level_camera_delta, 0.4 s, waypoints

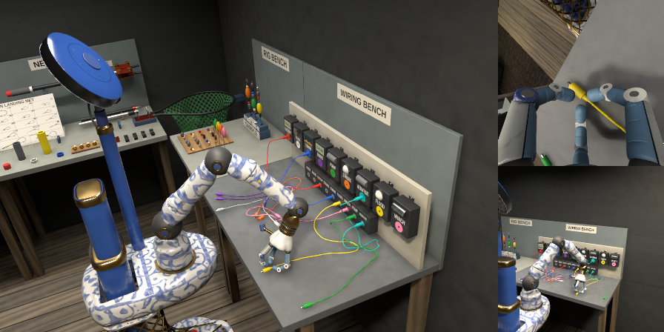R -35 1094 1192, -48 85 -22, 77 53 37, 21, tips 0 -19 132, 16 9 133, -16 9 133. Base. Camera 1930, -5 49 87, 99 10 0

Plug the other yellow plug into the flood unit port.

R500512500500499499501i500501500m499500499
